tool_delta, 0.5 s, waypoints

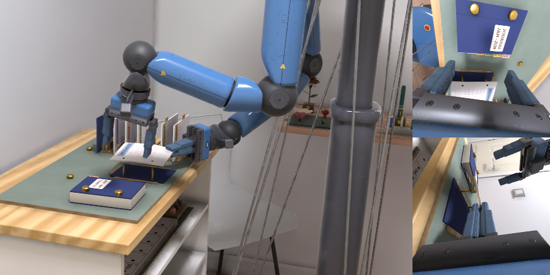R -71 480 1543, -70 5 -71, 2 -100 -9, 5. L -171 420 1378, -14 97 19, -95 -19 25, 94. Base. Camera 1412, 1 27 96, 100 -4 0

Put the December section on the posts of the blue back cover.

R503485501500500502495 L500500500 B500500500
